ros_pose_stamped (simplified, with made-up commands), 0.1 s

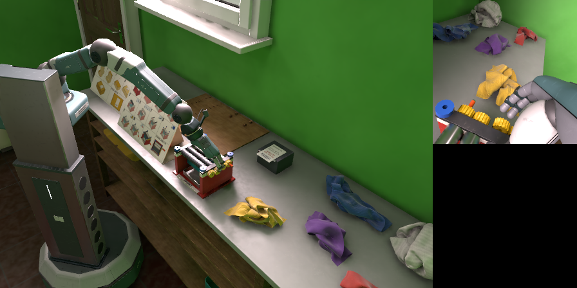R -77 -723 1012, 34 -15 -93, -67 -73 -13, 55, tips 15 12 124, 21 82 125, 4 82 125. Base. Camera -1137 -915 1890, 79 14 -59, 19 -98 2
pose: {position: {x: -0.0767, y: -0.7229, z: 1.0116}, orientation: {x: 0.911, y: -0.366, z: 0.189, w: 0.007}}
gripper: {position: 0.0554}
thumb: {thumb_x: 0.0145, thumb_y: 0.0117, thumb_z: 0.1240}
index: {index_x: 0.0209, index_y: 0.0820, index_z: 0.1254}
middle: {middle_x: 0.0039, middle_y: 0.0822, middle_z: 0.1249}
base: {forward: 0.0000, left: 0.0000, turn_left: 0.000}

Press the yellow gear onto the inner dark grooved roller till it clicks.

pose: {position: {x: -0.0807, y: -0.7211, z: 1.0083}, orientation: {x: 0.869, y: -0.428, z: 0.245, w: 0.040}}
gripper: {position: 0.0559}
thumb: {thumb_x: 0.0147, thumb_y: 0.0115, thumb_z: 0.1240}
index: {index_x: 0.0208, index_y: 0.0817, index_z: 0.1253}
middle: {middle_x: 0.0039, middle_y: 0.0825, middle_z: 0.1248}
